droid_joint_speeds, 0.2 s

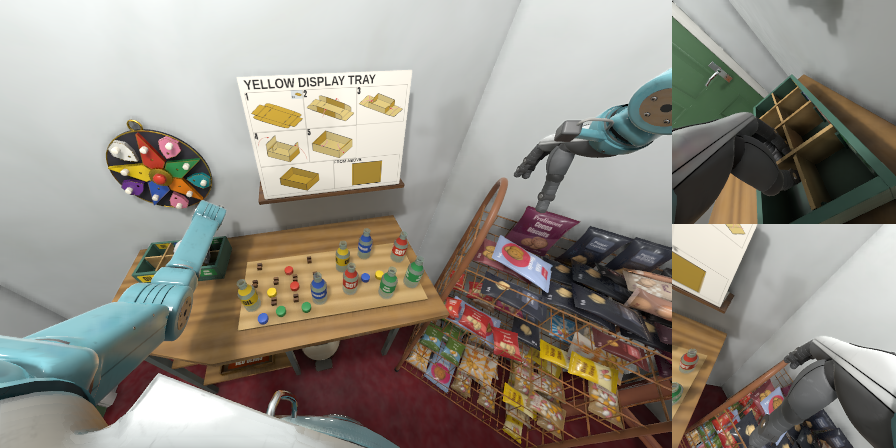R joints 87 46 -64 94 62 -86 43, 565 -253 395, 0 0 -100, 100 0 0, 96, tips 15 -12 123, 21 106 124, 4 106 125. L joints 32 25 8 56 -19 -96 98, 419 570 48, 1 0 -100, 50 -87 1, 19, tips 15 -29 124, 21 -64 126, 4 -61 125. Torso joints 441. Base. Camera 110 22 651, 69 19 -70, 26 -96 0

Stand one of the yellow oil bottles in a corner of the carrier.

[0.00, 0.00, 0.00, 0.00, 0.00, 0.00, 0.00, 0.00, 0.000, 0.000, 0.000, 0.000, 0.000, 0.000, 0.000, 0.000, 0.000, -0.01, 0.00, 0.00, 0.02, 0.00, -0.01, -0.01, 0.83, 0.001, -0.009, -0.003, 0.000, 0.015, -0.004, 0.000, 0.000, 0.000, 0.000, 0.000, 0.000, 0.00]
